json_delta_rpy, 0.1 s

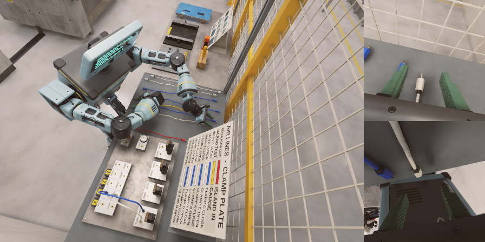R 252 55 56, -76 -29 -57, 36 -93 1, 58. L 764 246 57, 77 29 -58, 35 -94 -1, 56. Base. Camera 826 -443 1062, -19 49 -85, 84 53 11

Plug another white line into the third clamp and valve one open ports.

{"right": {"position": {"x": -0.3, "y": 2.0, "z": -5.9}, "grip": 0.25}, "left": {"position": {"x": -1.8, "y": -1.5, "z": -5.1}, "grip": 0.25}}
